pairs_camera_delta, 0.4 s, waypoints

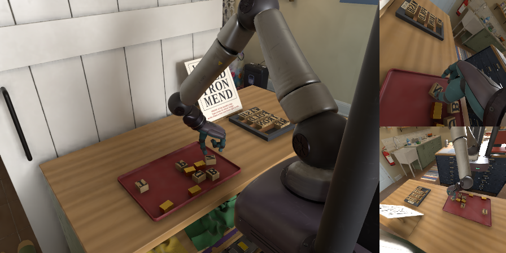R 84 84 1034, 4 87 49, 97 -16 20, 27, tips 15 18 125, 15 75 125, 7 44 74, -10 40 66, -21 39 59. Base. Camera 636, -3 -87 -49

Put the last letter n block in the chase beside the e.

position x=-12 y=+9 z=-4 rotation rx=+0.2 ry=+6.6 rz=+3.6 grip=+1 thumb thumb_x=+0 thumb_y=+0 thumb_z=+0 index index_x=+0 index_y=+0 index_z=+0 middle middle_x=+0 middle_y=+0 middle_z=+0 little little_x=+0 little_y=+0 little_z=+0 | base forward=+0 left=+0 turn_left=+0.0
